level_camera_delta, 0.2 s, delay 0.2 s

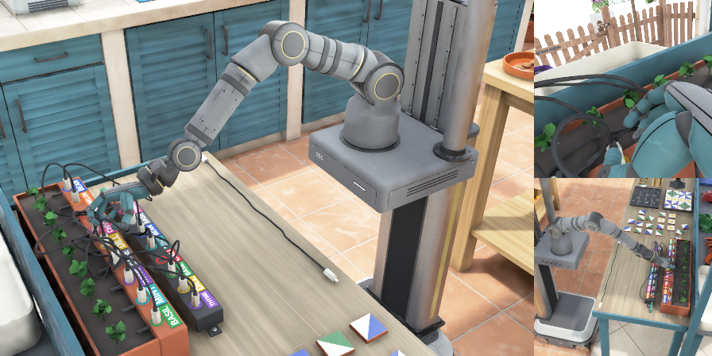R -316 725 935, -24 56 -79, -96 0 29, 16, tips 14 20 91, 14 60 91, 5 37 62. Base. Camera 841, 0 54 84, 100 0 0

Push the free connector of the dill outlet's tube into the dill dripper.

R517448557511496501528t499484506i499525506m500500500
